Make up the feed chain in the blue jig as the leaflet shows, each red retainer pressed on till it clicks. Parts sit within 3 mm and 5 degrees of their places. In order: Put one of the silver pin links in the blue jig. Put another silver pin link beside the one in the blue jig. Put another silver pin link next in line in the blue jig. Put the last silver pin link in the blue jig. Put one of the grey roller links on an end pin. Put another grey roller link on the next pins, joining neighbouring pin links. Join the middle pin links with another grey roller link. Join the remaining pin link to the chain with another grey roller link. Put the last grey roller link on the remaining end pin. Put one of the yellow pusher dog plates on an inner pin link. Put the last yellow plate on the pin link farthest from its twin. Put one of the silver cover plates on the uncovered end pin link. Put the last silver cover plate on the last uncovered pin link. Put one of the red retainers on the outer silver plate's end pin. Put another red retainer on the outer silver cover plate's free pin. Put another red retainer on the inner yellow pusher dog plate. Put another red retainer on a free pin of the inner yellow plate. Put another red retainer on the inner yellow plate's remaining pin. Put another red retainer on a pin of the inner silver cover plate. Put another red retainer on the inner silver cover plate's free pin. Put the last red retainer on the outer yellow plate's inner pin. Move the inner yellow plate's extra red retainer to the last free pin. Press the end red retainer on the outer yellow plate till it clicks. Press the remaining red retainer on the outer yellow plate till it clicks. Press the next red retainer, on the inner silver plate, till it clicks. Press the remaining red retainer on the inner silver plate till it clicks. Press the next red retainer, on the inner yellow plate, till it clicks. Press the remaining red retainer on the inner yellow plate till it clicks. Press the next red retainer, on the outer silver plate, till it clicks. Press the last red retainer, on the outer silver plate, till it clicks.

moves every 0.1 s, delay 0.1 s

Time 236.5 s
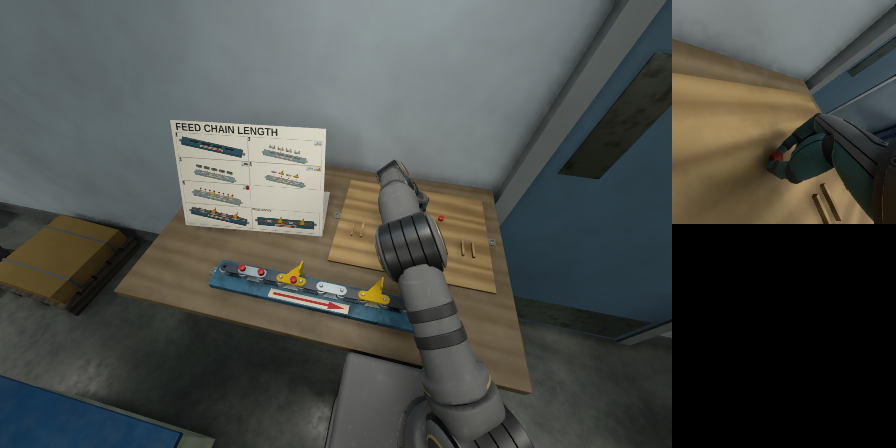C550 R559655388500600500596500529003t513528604i513552605m505537560e528580305 E513550

R499497498i501493498m500500497
R495493496500499499500
R488485492500497499500m500500497
R480477487500495500500
R470469480500493500500
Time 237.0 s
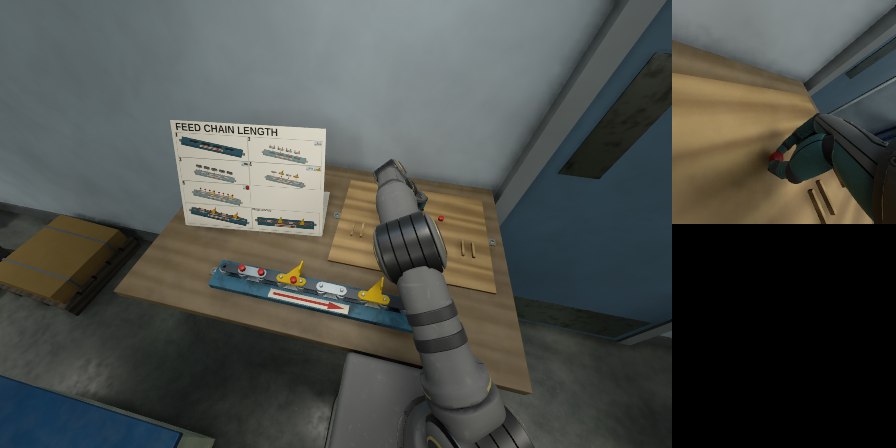C550 R557653387501600500595499531003t513528604i513552605m505537556e527579303 E513550

R461465474499491500500t501507498m500500498
R454466470499489500500
R451472468499488500500
R450480467499487500500m500501499
R449489467499487500500
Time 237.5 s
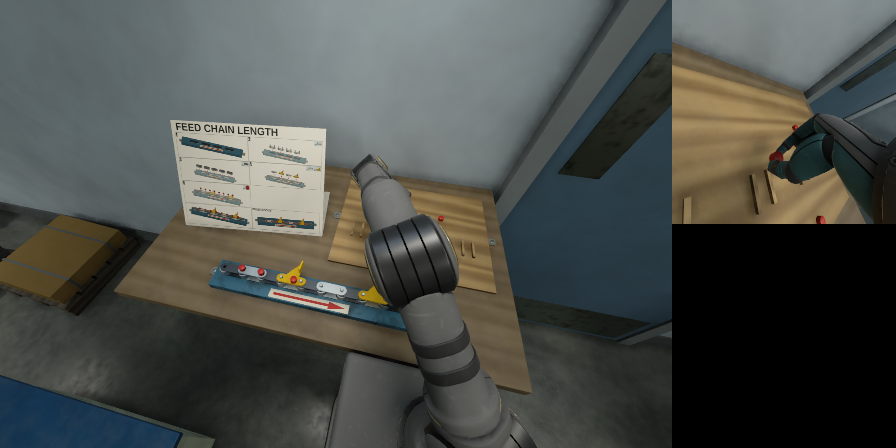C550 R537639374501600500589499546003t513528604i513552605m505537554e521563287 E513550

R449495467499487500500
R449498467500488501500
R450499467500488501500
R450500467500488500500
R450500467499487500500
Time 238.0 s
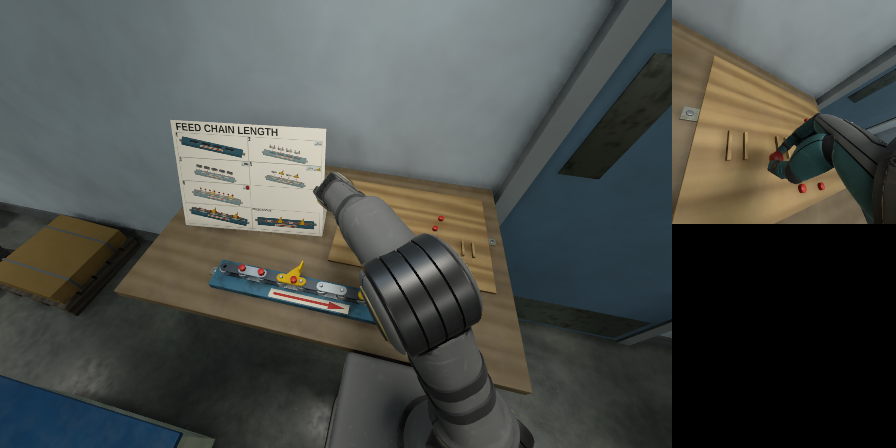C550 R515638360500600501579499562004t513528604i513552605m505538553e519557274 E513550

R450500468499487500500
R450500468499487500500
R450500468499488500500
R450500467500488500500
R450500467500488501500
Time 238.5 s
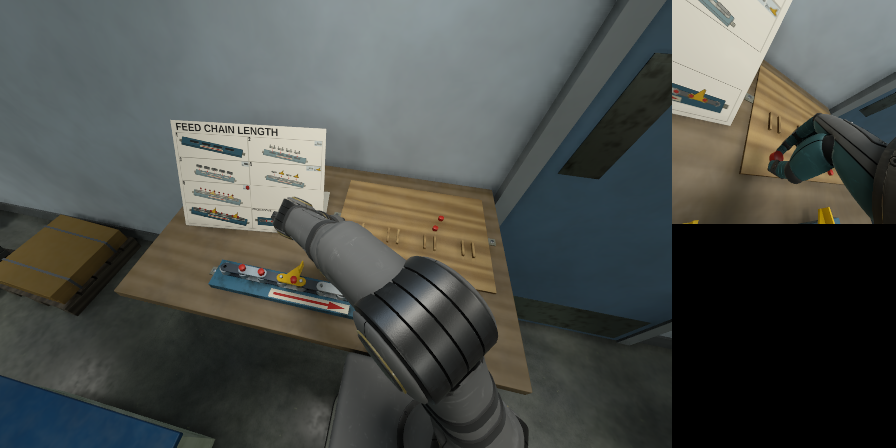C550 R493639347501600500565499576004t513528604i513552605m505538553e517556267 E513550

R450500467500488501500
R450499468499487501500
R454501470499488500500
R460506474500490500500
R469509480500492500500
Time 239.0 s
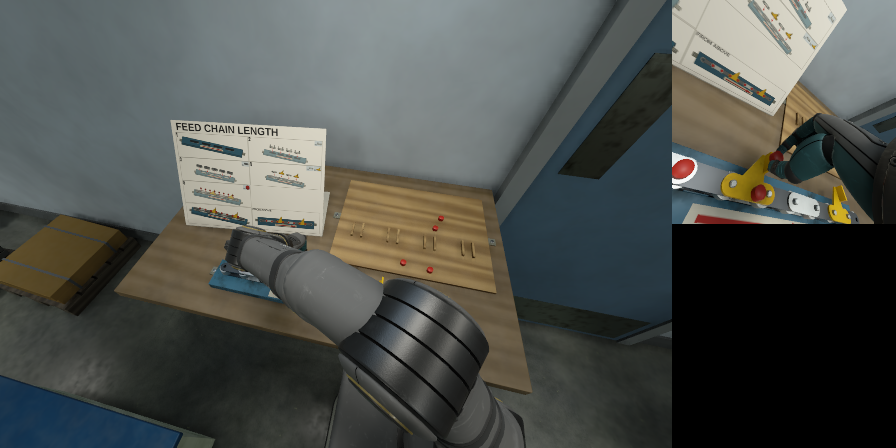C550 R472639333500600500551500586004t513528604i513552605m505538553e513556263 E513550

R478511486500494501500
R487509492
hold
hold
R501500500
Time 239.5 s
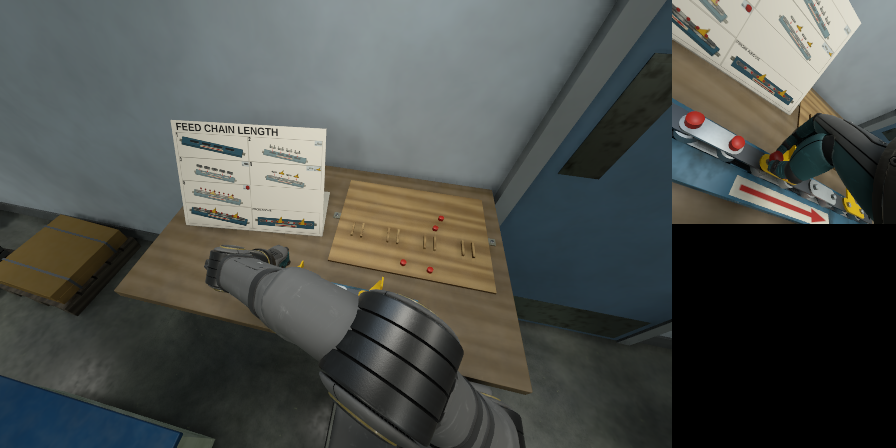C550 R466643329500600500547500588004t513528604i513552605m505538553e511558262 E513550

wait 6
R501499501
hold
hold
R502500501
R501502501
R501504500
R501506500
R501506500
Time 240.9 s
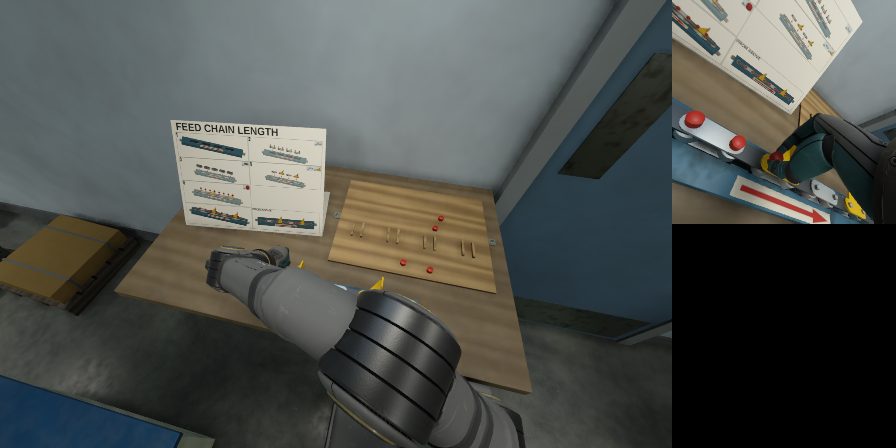C550 R466644330500600500547500588004t513528604i513552605m505538553e510558262 E513550

R501506500
R501504500
hold
hold
hold
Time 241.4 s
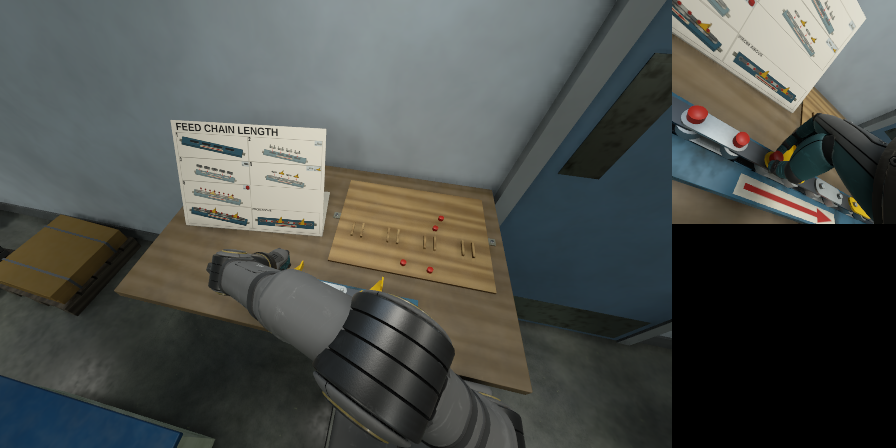C550 R466646329500600500547500588004t513528604i513552605m505538553e510559262 E513550

R501501501
R501502500
hold
Rt501506499i501495499
Rt500502500i500498500
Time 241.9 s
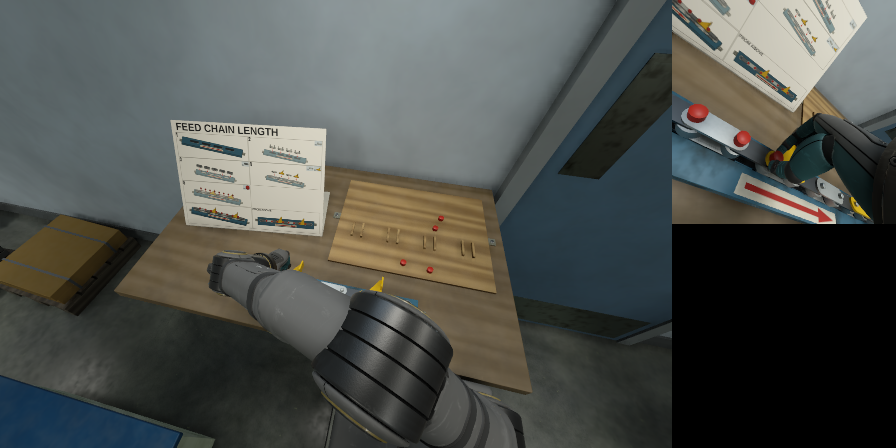C550 R466646329500600500547500588004t513528604i513552605m505538553e509559262 E513550

R502499501t500499500i500501500
Rt500498500
Rt500498500i500502500
R501499500t500498500i500502500
Rt500497500i500503500
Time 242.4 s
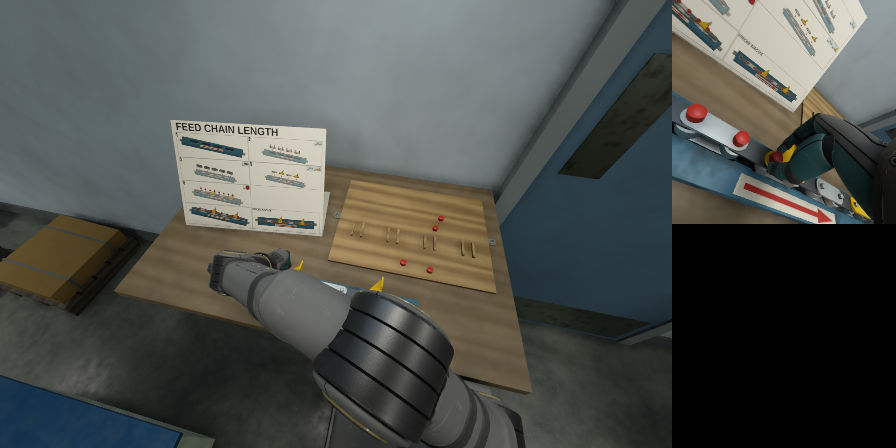C550 R466646329500600500547500588007t513526605i513554605m505538553e509559262 E513550

Ri500501500
Rt500497500i500501500m500499504
Ri500501500m500499506
R501497501t500498500i500502500m500498504
R501492501m500500505
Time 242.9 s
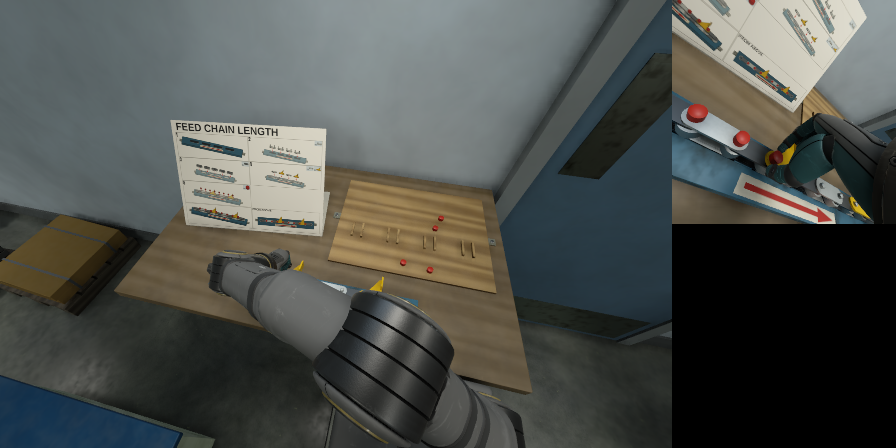C550 R466646329500600500547500588011t512522605i513556605m506536557e509559262 E513550

R504486502500502500500t500497500i500503500
R510481505500506500500
R521483510500512500500m500500502
R533488516500520500500m500500501
R545495522500528500500
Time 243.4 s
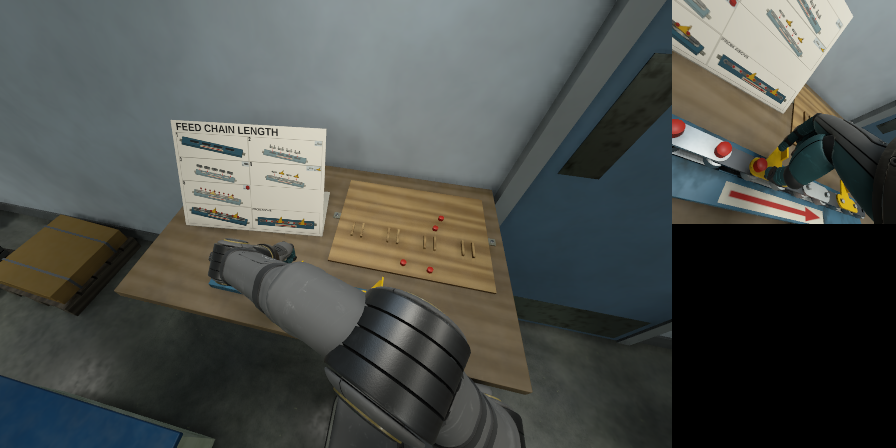C550 R472640332500600500557500582016t512519604i513560605m506536562e512557263 E513550

R554498526500534500500
R560500529500538500500
R562499530499539500500
R563499531499539499500
R563500530500538499500
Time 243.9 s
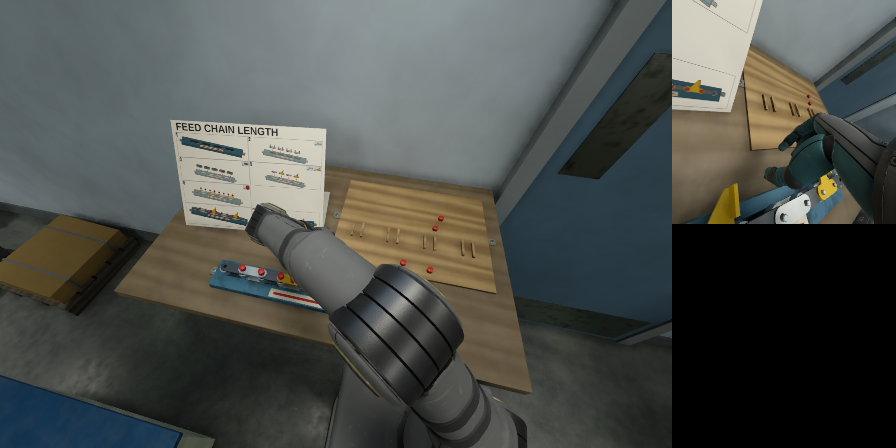C550 R493640343499600500588501547016t512519604i513560605m506536562e512559268 E513550

R563500530500534499500
R563500530500528500500
R563499530500519500500
R563500530500511500500
R563500530
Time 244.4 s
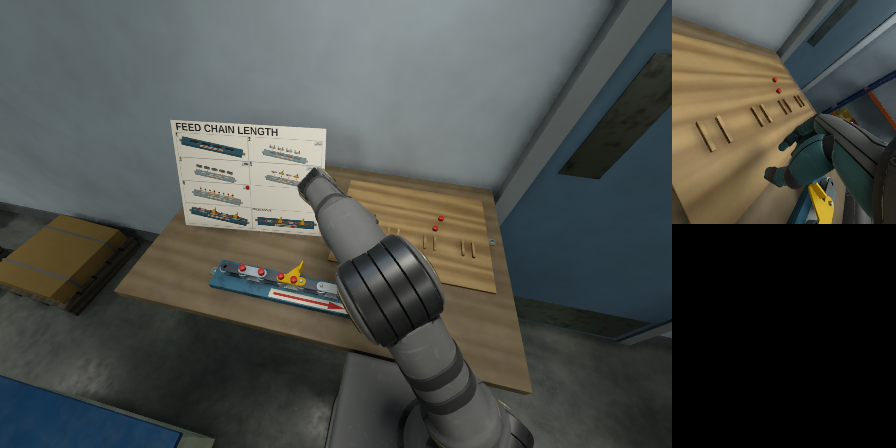C550 R520639355500600500600500506016t512519604i513560605m506536562e514563280 E513550

R563500530
R563499530
R563499530501500500500
R563499529
R563499529
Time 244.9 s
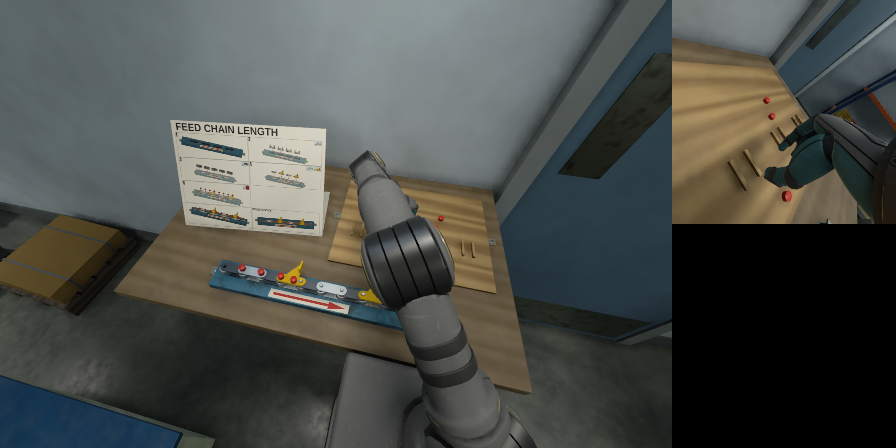C550 R549639369500600499600500503016t512519604i513560605m506536562e522566291 E513550

R563501529
R563505530
R559514528
R554524526
R544528521
